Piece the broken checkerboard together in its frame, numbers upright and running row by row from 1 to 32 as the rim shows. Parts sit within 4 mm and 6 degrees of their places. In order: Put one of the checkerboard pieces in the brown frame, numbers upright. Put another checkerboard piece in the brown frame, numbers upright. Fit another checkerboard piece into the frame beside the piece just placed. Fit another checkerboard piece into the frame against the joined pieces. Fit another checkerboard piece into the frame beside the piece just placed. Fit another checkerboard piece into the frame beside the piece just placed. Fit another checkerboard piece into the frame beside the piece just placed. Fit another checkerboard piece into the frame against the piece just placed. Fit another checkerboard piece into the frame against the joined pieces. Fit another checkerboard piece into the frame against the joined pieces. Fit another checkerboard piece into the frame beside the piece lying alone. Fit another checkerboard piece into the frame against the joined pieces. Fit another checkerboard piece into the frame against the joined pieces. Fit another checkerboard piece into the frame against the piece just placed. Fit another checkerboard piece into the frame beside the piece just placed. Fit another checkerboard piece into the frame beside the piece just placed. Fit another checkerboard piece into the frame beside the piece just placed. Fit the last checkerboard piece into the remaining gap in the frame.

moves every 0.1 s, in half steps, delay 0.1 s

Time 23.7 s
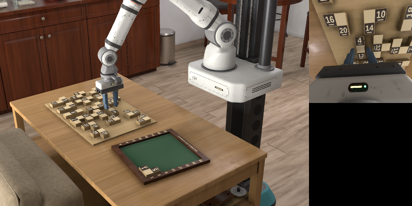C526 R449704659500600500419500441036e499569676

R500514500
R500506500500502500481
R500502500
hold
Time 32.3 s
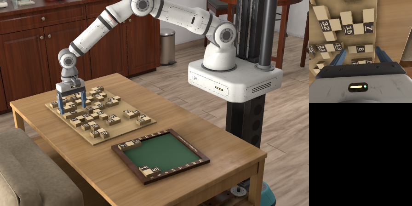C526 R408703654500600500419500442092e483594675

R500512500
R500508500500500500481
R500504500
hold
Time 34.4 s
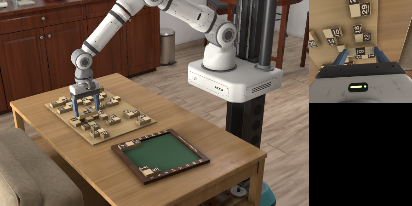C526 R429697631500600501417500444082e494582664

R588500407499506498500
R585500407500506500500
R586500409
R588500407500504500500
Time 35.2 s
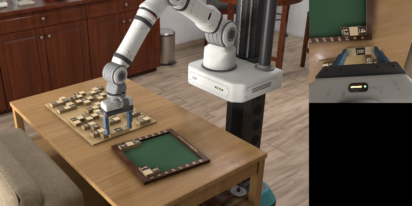C526 R463698593500600500413500450082e512577643

R567520430500504500500
R543516453
R525512472
hold
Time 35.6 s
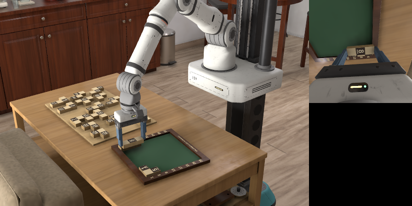C526 R475701581500600501412500452082e518580635

R503502498
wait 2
R501502502
hold
R500504500
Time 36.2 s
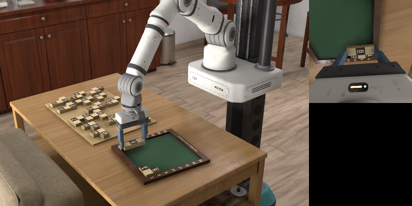C526 R476702580500600500412500452082e519581634

R500506500
R500510500
R498512501
R498512501
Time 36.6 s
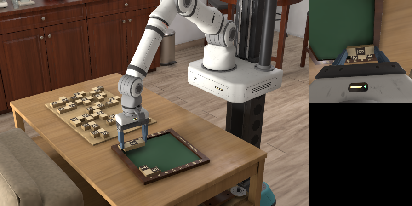C526 R476703580500600500412501452082e518582633

R497510502
R498510501
R498510501
R498508501
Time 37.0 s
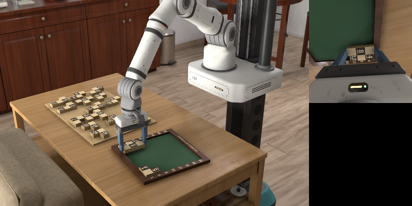C526 R475706580500600500412500452082e517583633

R498506501
hold
R501502502499500503510
R501500502501500502507
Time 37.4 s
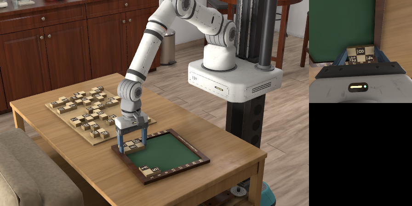C526 R475707580500600500412500452082e517584632

R501500502500500500500
hold
hold
R500494500
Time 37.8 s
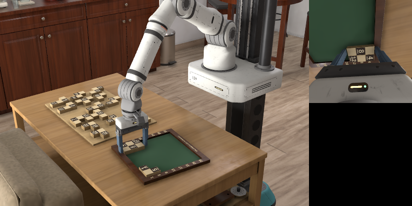C526 R475707580500600500412500453089e517584632

R500488500
R500480500
R501476502
R500472507
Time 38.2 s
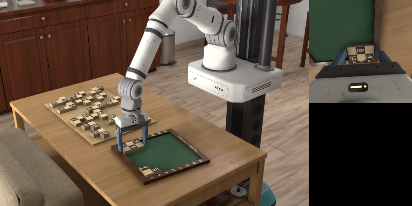C526 R475705580500600500412500453089e518583633

R499470520500500500475
R499474546500498500500
R497480573500496500500
R498488597500494500500
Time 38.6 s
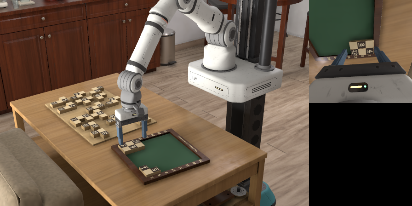C526 R475700584500600500412500452081e519578637

R495494610500494500500
R497498616500494500500
R495498618502492499500
R495500618502492499500
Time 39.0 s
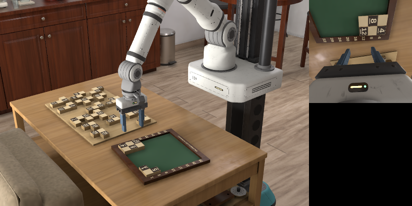C526 R474698605500600499414499449064e517568647

R495502618502494499500
R496506619500494500500
R497508616500494500500
R496512605501494502500
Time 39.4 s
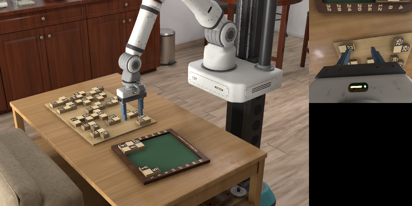C526 R474699629500600499417500445064e514562659

R497512588503496501500
R499512560502496499500
R498508534
R499504513
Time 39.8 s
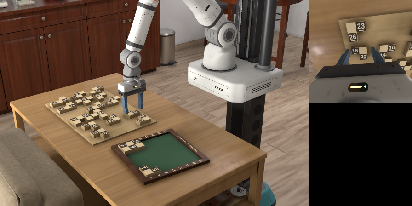C526 R473701647500600500419500442064e511560668

R500500504
hold
hold
R500500500
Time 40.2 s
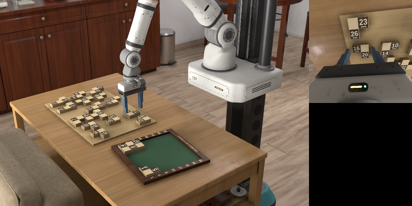C526 R473702649501600500419500441064e511560669

R500506500
R500514500
R500520500
R500520500
R500516500
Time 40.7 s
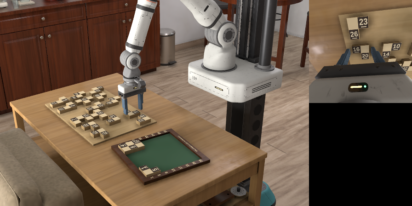C526 R473704649501600500419501441064e509562668

R500510500
R500506500501500502481
hold
hold
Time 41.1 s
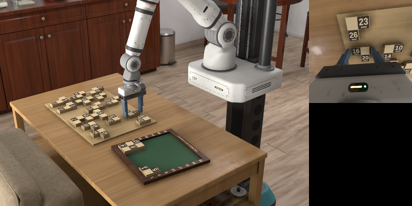C526 R473707649500600500419500441064e508564667

R500498500
hold
hold
R500496500
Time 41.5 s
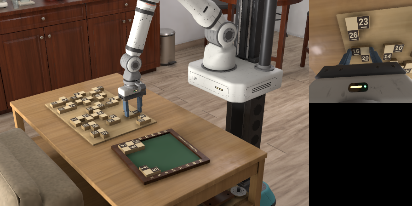C526 R473707649500600501419500441054e508564667

R500490500
R500480500
R501470502
R501466497497504499500
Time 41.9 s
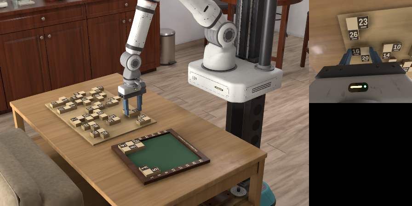C526 R473704649500600501419500441054e509562667

R503466491499510498500
R506474472500522500500
R511480447500540500500
R519488426500560500500
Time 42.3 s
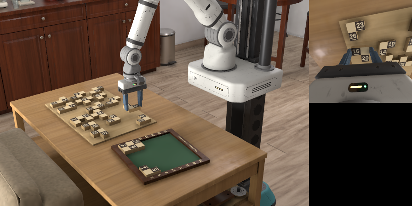C526 R474698645500600500413500450054e513559668

R521492410500574500500
R522496402500580500500
R522498398500584500500
R525500398500584500500
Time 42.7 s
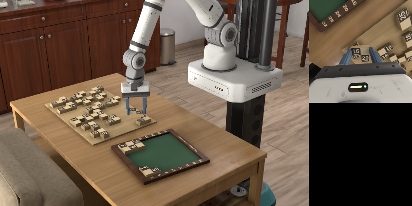C526 R478697627500600500400500499054e517560660

R525502398500584500500
R525506398499584498500
R522510398497584499500
R522516405498580501500
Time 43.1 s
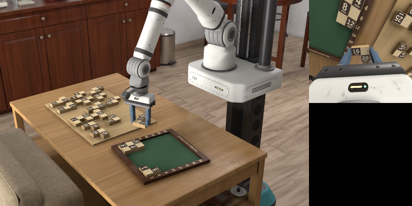C526 R483697607500600501416500555054e521564649

R521520415500572500500
R515518435500554500500
R509514459497534499500
R504508481498516501500
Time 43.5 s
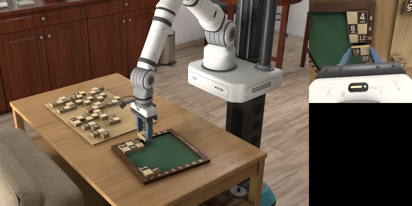C526 R486701591500600501448499585054e523571639

R503502493498506501500
R500500500500502500500
hold
hold
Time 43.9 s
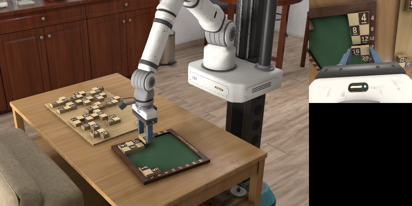C526 R486702589500600500452500588054e523573637

R500502500
R500504500
R500506500
R501506502
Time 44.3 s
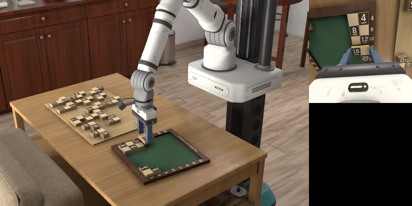C526 R486702589500600500452500588054e523573637

R501508502
R498510501
R497512499
R497512499
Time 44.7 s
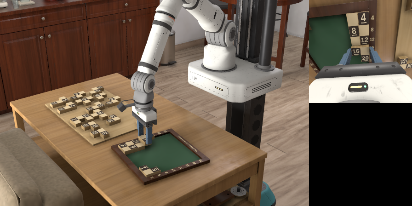C526 R486704590500600500452500588054e522574637

R498512501
R498510501
R498508501
R500506500
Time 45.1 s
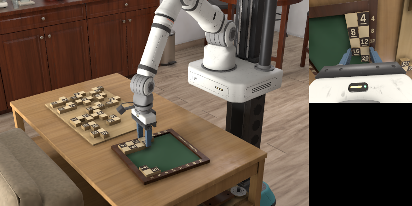C526 R486707590500600500452500588054e522576636

hold
R501500502500500500510
R501500502500500500507
hold
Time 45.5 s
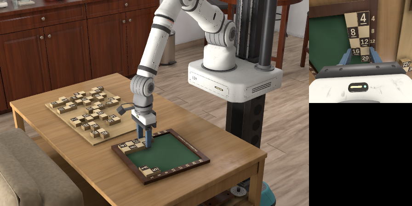C526 R486707590500600500452500588058e521576636

R500500500
hold
R500494500
R500488500
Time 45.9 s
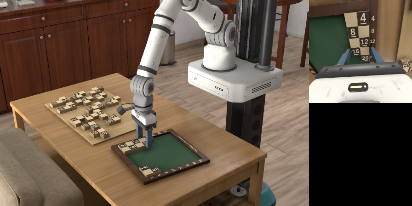C526 R486707590500600500452500588061e521576636

R500480500
R499476503
R497470509
R491468520500500500503
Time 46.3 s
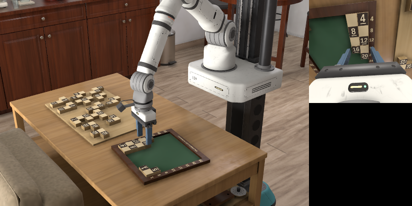C526 R485703590500600500452500588061e522574637

R482472545500498500500
R470480572500496500500
R460488597500496500500
R455494610500496500500
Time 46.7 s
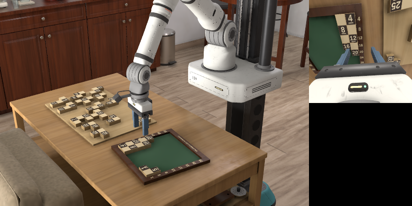C526 R481698601500600500451500587064e521569643

R455498618500496500500
R453500619500496500500
R453500619501496502500
R452500617503494501500
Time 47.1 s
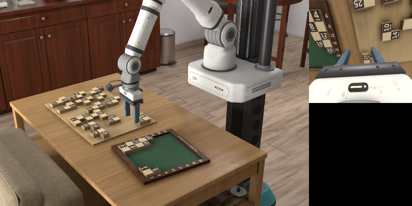C526 R472698624500600499448501586064e515564655

R453500619
R453500619500496500500
R453500619500496500500
R452500617501494502500
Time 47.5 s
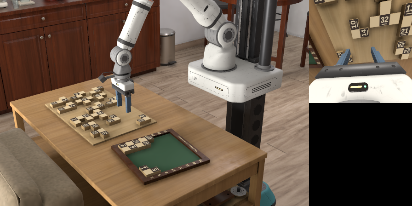C526 R463698648500600499446501584064e509562669

R452506617
R453510616503496501500
R457512606502496499500
R463512590500496500500
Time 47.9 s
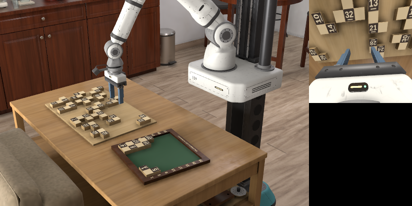C526 R453700671500600500443500582064e503563682

R475512561
R487508535
R493504512
R498500504
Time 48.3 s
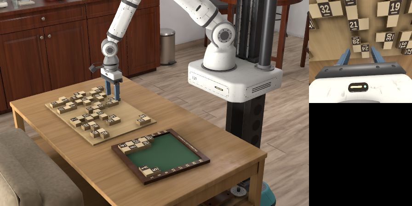C526 R449702683500600499442501581064e499565690

hold
hold
hold
R500510500
R500520500
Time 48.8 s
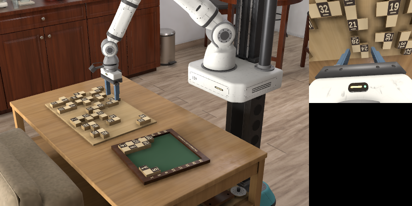C526 R449702683500600500442500581064e499565690

R500524500
R500520500
R500512500
R500508500500500500481
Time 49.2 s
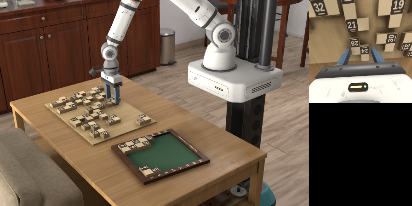C526 R449706683500600500442500581064e497568690

hold
hold
hold
hold
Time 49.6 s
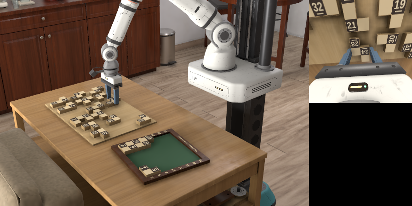C526 R449707683500600500442500581055e496568690

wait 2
R500492500
R500484500
R502474499
R502468499500498500500
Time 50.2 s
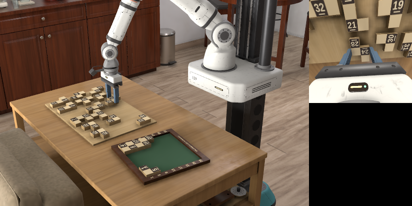C526 R449705683500600500442500581055e497567690

R504466495500494500500
R508470487500486500500
R518476469500470500500
R528482451500452500500
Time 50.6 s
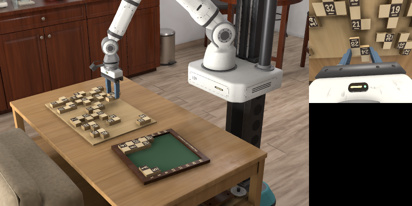C526 R450699681500600500437500577055e501563690

R539490435500436500500
R542494425500426500500
R547498422500422500500
R546498420500420500500
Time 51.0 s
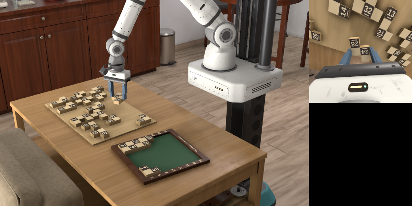C526 R457697668500600500409500541055e505560683

R547500422499420498500
R546500420499422498500
R547500422499422498500
R547500422498420501500
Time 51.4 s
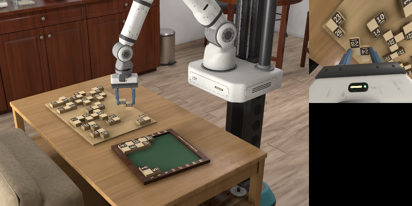C526 R468697650500600500402500480055e511559671

R547500422498420501500
R546500420500422500500
R546498420499422498500
R546498420499420498500
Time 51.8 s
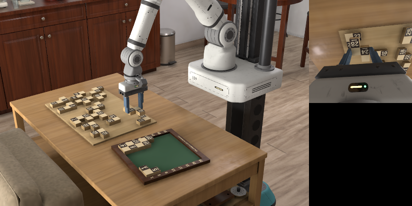C526 R476697635500600501423500437055e515559664

R545500423499420498500
R547500422500422500500
R547500422498422501500
R547502422497420499500
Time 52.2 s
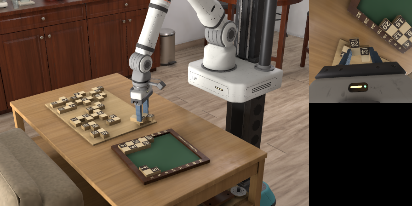C526 R485697619500600501468501405055e521560655

R546506420499420498500
R544512421499422498500
R543518430500430500500
R536518441498440501500
